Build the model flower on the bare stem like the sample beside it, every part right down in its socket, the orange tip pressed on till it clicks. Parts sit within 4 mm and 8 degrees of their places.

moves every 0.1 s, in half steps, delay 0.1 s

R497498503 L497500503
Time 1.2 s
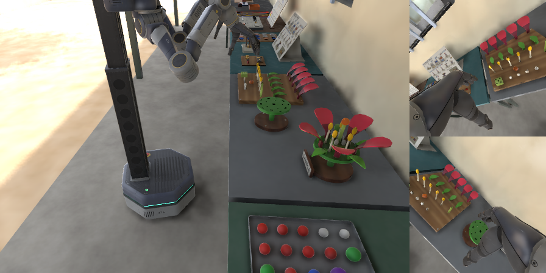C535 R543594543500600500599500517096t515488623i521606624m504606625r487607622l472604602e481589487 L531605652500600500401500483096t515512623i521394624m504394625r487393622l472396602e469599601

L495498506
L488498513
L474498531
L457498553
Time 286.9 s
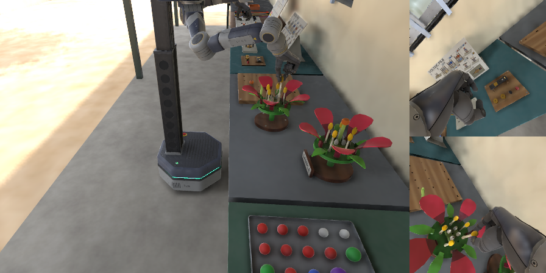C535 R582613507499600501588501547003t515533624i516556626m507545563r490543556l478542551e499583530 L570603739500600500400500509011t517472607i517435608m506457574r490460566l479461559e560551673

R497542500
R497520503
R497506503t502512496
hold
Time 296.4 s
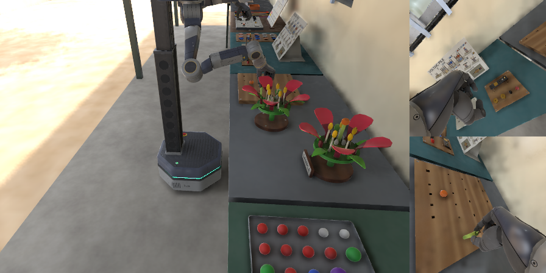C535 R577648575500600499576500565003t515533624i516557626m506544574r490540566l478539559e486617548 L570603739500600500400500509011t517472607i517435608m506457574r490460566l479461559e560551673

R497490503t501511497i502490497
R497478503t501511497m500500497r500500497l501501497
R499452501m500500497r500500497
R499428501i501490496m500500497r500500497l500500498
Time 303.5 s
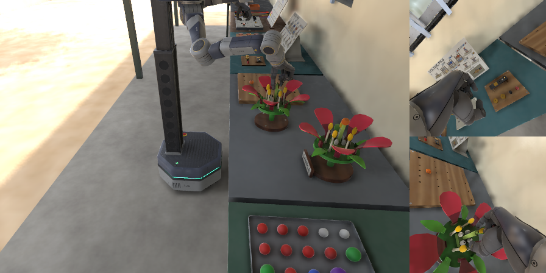C535 R580623516499600501575500566023t515521624i515573626m506544573r490540563l478539558e499590533 L570603739500600500400500509011t517472607i517435608m506457574r490460566l479461559e560551673

R497492503r500500502
R497484503
R497470503
R499454504
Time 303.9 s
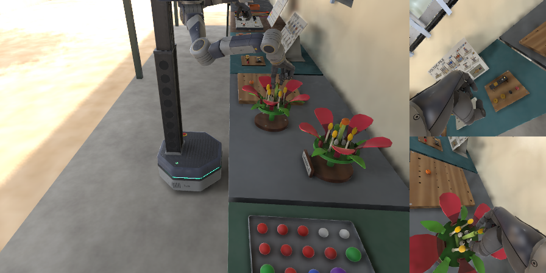C535 R580620516499600501575500566023t515520624i515573626m506544574r490540566l478539559e499590532 L570603739500600500400500509011t517472607i517435608m506457574r490460566l479461559e560551673

R496456516500500500500
R494472533e493496496
R492488558e480514501
R491496592e475532507
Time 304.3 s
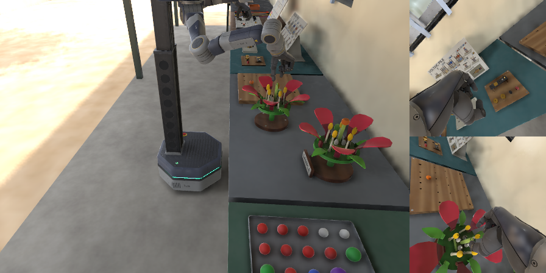C535 R580613521499600501575500566023t515520624i515573626m506544574r490540566l478539559e498587531 L570603739500600500400500509011t517472607i517435608m506457574r490460566l479461559e560551673

R489500615e475542512
R488498625e481540515
R486498626500502500500e486534515
R486498626e495530514
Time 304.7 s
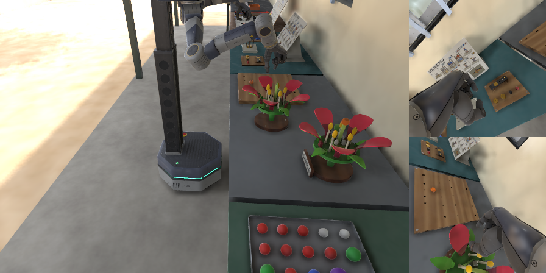C535 R578613546499600500575500566023t515520624i515573626m506544574r490540566l478539559e493595534 L570603739500600500400500509011t517472607i517435608m506457574r490460566l479461559e560551673

R486502626e503528514
R488508628e510526515
R488526628e513532521
R488550625e512542528
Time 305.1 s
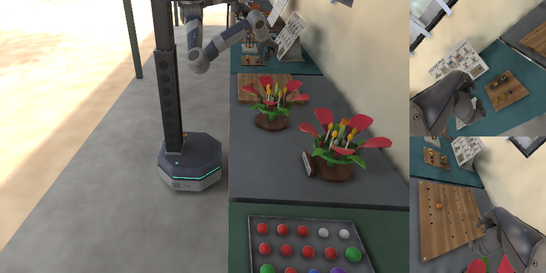C535 R575615573499600500576500565023t515520624i515573626m506544574r490540566l478539559e493601537 L570603739500600500400500509011t517472607i517435608m506457574r490460566l479461559e560551673

R488570625e510552536
R486580626499502499500e509556544
R487586622e506556549
R489588612e503554552
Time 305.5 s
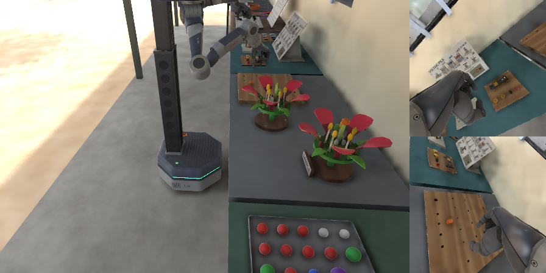C535 R572631600499600500576501565023t515520624i515573626m506544574r490540566l478539559e495612544 L570603739500600500400500509011t517472607i517435608m506457574r490460566l479461559e560551673

R489584588e496548548
R492574555e487536537
R497554527
R497530509
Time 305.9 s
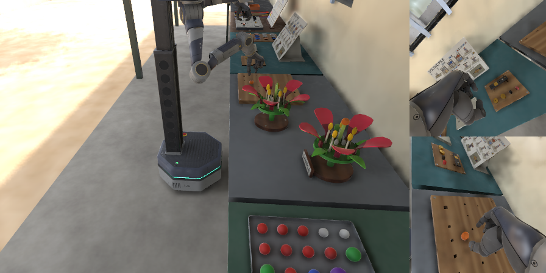C535 R571648617499600500576501565023t515520624i515573626m506544574r490540566l478539559e494622554 L570603740500600500400500509011t517472607i517435608m506457574r490460566l479461559e560551673

R497514500
hold
hold
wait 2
R499498499
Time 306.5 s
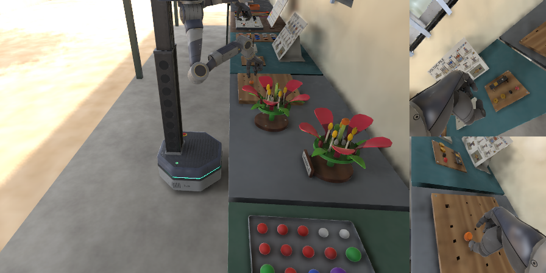C535 R571651617500600500576501564023t515520624i515573626m506544574r490540566l478539559e492623556 L570603740500600500400500509011t517472607i517435608m506457574r490460566l479461559e560551673

R500500497
hold
hold
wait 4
R497506500
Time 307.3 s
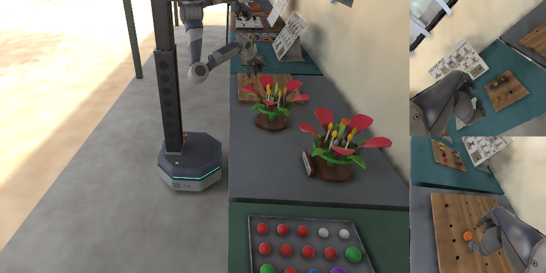C535 R571651617500600500576501564023t515520624i515573626m506544574r490540566l478539559e492623556 L570603740500600500400500509011t517472607i517435608m506457574r490460566l479461559e560551673

R497516500501500499500
R499534501
R497546503
R497538503
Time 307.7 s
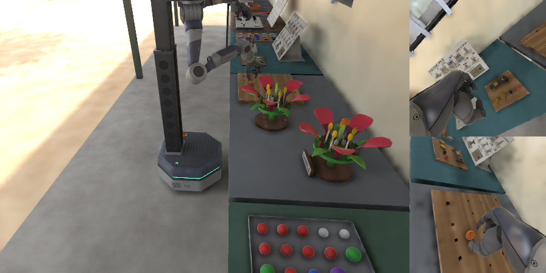C535 R571657617500600500576500564023t515520624i515573626m506544574r490540566l478539559e490625557 L570603740500600500400500509011t517472607i517435608m506457574r490460566l479461559e560551673

R497522500
R499510499
hold
hold
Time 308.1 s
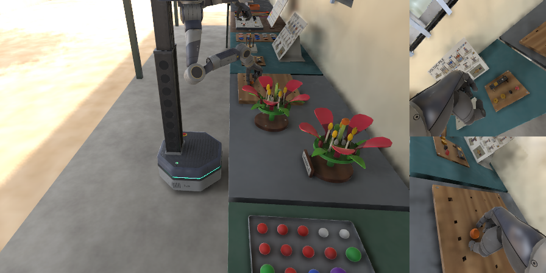C535 R571662617500600500576500564023t515520624i515573626m506544574r490540566l478539559e487626559 L570603740500600500400500509011t517472607i517435608m506457574r490460566l479461559e560551673

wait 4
R499498501t500505500i500494500
R497496503
Rt500505500i500494500
Rt500504500i500494500
Rt500504500i500494500
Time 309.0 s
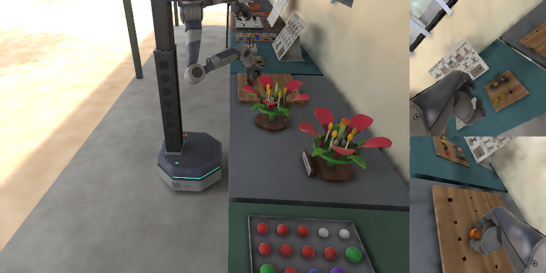C535 R571661617500600500576500564016t515525624i515568626m507544574r490540566l478539559e488626559 L570603740500600500400500509011t517472607i517435608m506457574r490460566l479461559e560551673

Rt500504500i500494500
Rt500501500i500498500
Rt501505499i501494498m500500499
Rt501509497i502490496m500500497r500500497l501500498
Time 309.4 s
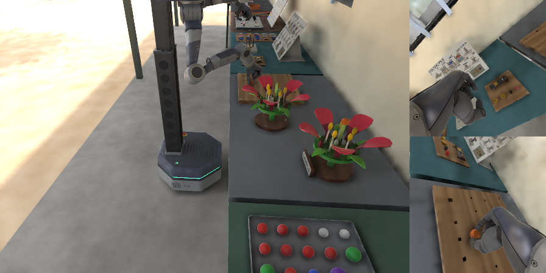C535 R571661617500600500576500564012t515527625i515563626m507544574r490540566l478539559e488626559 L570603740500600500400500509011t517472607i517435608m506457574r490460566l479461559e560551673

Rt501512497i502488496
R499490499m500500497r500500497l501501497
R499478499t501512497m500500497r500500497
R499452499m500500497r500500497l501500498
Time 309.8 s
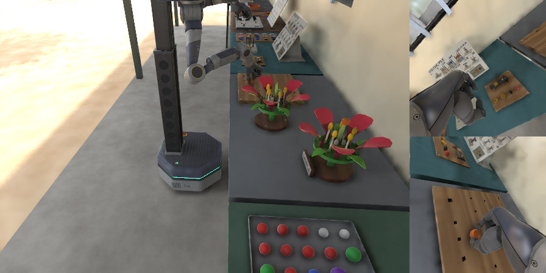C535 R571660617500600500576500564010t515528624i516562625m507544571r490540563l479540557e488626559 L570603740500600500400500509011t517472607i517435608m506457574r490460566l479461559e560551673

R500428492m500500497r500500497l500500498
R500414467
R502410439m500500497r500501497l500500498
R505408409e508448445
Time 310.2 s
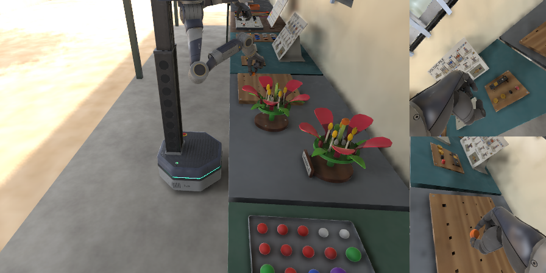C535 R571644612500600500576500564010t515528624i516562625m507544567r490540559l479540554e492622555 L570603740500600500400500509011t517472607i517435608m506457574r490460566l479461559e560551673

R509408388m500500497l500501498e501442441
R510410378e498440446
R508410377m500501498r499501499e498440452
R508414377e500438459
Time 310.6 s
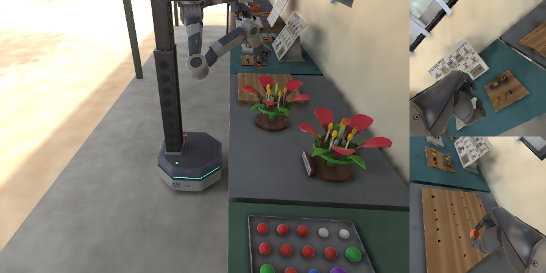C535 R574622584501600500576499564010t515528624i515562625m507544564r490541557l478541552e492607540 L570603739500600500400500509011t517472607i517435608m506457574r490460566l479461559e560551673

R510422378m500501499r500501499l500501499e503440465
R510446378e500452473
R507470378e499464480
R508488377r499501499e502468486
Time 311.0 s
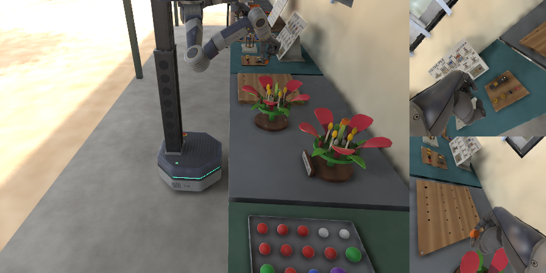C535 R576610560500600501576499565011t515528624i515562625m507545563r490542556l478542551e492598535 L570603739500600500400500509011t517472607i517435608m506457574r490460566l479461559e560551673

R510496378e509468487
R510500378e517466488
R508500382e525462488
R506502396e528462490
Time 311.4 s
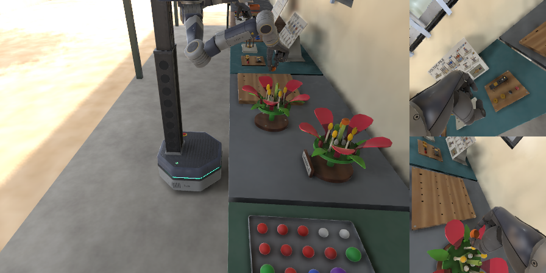C535 R579609533500600501576499565011t515528624i515562625m507545563r489543556l478542551e493591532 L570603739500600500400500509011t517472607i517435608m506457574r490460566l479461559e560551673

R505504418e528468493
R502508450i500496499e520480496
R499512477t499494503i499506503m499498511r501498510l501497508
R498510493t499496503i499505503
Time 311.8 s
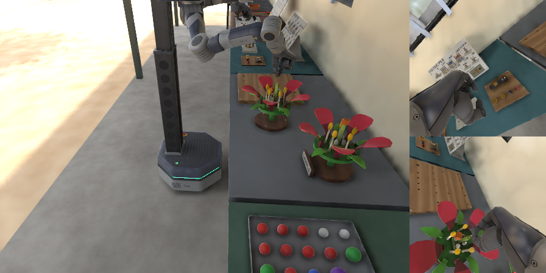C535 R580611517500600501576499565000t516538622i517552623m507545563r490542556l478542551e498585531 L570603739500600500400500509011t517472607i517435608m506457574r490460566l479461559e560551673

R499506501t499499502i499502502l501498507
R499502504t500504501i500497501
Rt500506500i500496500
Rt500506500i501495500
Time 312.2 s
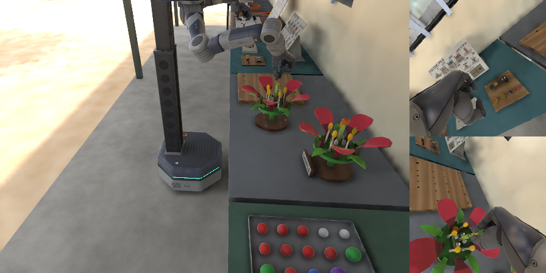C535 R580612517500600500576499565000t515537625i516555626m506543574r490541566l479539560e498585531 L570603739500600500400500509011t517472607i517435608m506457574r490460566l479461559e560551673

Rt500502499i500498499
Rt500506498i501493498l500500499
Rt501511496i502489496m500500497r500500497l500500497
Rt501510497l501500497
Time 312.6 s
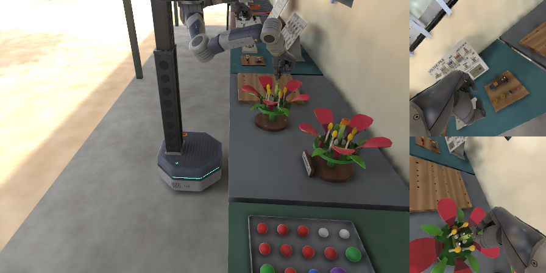C535 R580612516500600500576500564000t515541624i517551625m506543573r490541565l479539559e498585531 L570603739500600500400500509011t517472607i517435608m506457574r490460566l479461559e560551673

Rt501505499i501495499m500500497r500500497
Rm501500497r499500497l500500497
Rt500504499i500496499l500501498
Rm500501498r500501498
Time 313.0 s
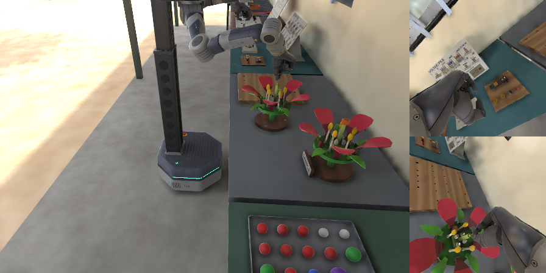C535 R580612517500600500576500564000t515541625i517552626m506543569r490540561l479539555e498585531 L570603739500600500400500509011t517472607i517435608m506457574r490460566l479461559e560551673

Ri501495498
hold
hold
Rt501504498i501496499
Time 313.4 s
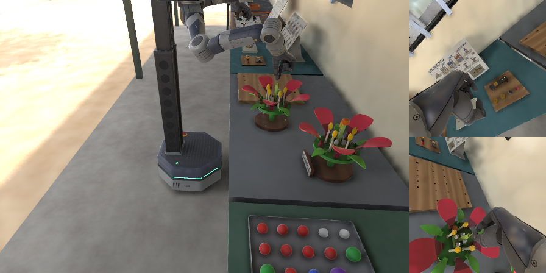C535 R580612517500600500576500564000t515540625i517552625m506544568r490541560l479540555e498585531 L570603739500600500400500509011t517472607i517435608m506457574r490460566l479461559e560551673

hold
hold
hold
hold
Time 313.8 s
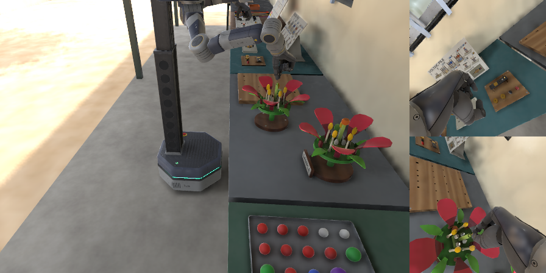C535 R580612517500600500576500564000t515540624i517551626m506544568r490541560l479540555e498585531 L570603739500600500400500509011t517472607i517435608m506457574r490460566l479461559e560551673

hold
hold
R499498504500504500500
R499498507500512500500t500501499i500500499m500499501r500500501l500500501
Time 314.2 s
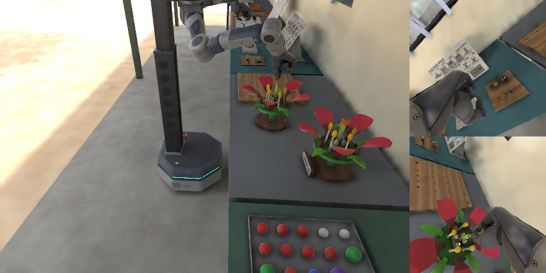C535 R580612517500600500577500564000t515540624i518551626m506544568r490541560l479540555e498586531 L570603739500600500400500509011t517472607i517435608m506457574r490460566l479461559e560551673

R503498514500528500500t500492500i499509501m500499504r500499503l500500502
R505498521500544500500t500486500i498517500m500500505r500499505l500499503
R508500527500558500500t500486500i498516500m500500505r500499505l500499503
R508504529500566500500t500491500m500500502r499500502l500500502e463528507
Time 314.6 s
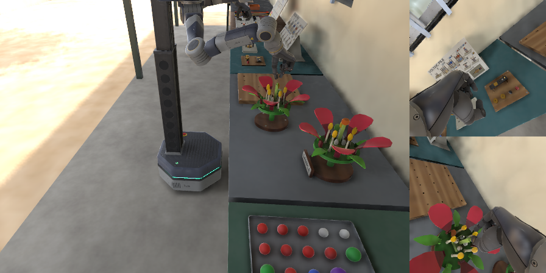C535 R581613519500600500590500543008t515530624i516563626m506544572r491540564l479539557e494589531 L570603739500600500400500509011t517472607i517435608m506457574r490460566l479461559e560551673

R508520529500564500500i499504500m500500501r499500501l500500502e469528510
R508538527500558500500t500499500e478534515
R506550520500542500500e486536517
R503554511500524500500e491534516
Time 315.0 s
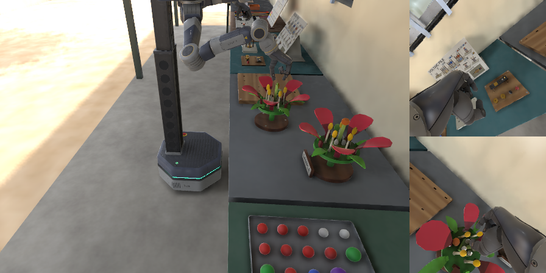C535 R583619525500600500600500499017t515525624i515569626m506544574r490540566l478539560e487596534 L570603739500600500400500509011t517472607i517435608m506457574r490460566l479461559e560550673

R499540507500512500500e495524512
R499520504t500501501
R497506503
Rt500501500
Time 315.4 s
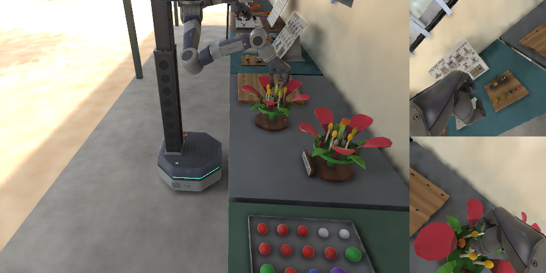C535 R584626526500600500600500491017t515525624i515569626m506544574r490540566l478539560e486601536 L570603739500600500400500509011t517472607i517435608m506457574r490460566l479461559e560551673

hold
hold
R499498501
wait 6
R497498503
hold
hold
Rt500503500i500496500
R499500504t500504500i500495500
